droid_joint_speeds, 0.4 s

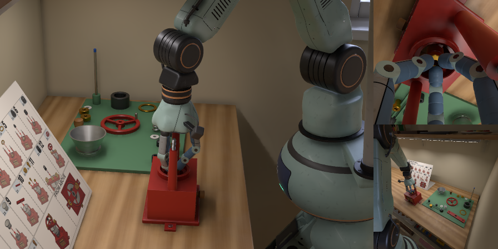R joints -36 17 113 -7 44 41, 340 256 107, 0 0 -100, 100 1 0, 6, tips 0 -11 146, 11 6 147, -8 5 145. Torso joints 269. Base. Camera 312 1267 692, 0 -90 -44, -100 -3 4

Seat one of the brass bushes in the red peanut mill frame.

[0.00, -0.10, -0.02, 0.02, 0.11, -0.02, 0.93, 0.000, 0.003, -0.002, 0.002, 0.003, 0.001, 0.012, -0.002, -0.007, 0.000, 0.000, 0.000, 0.000]
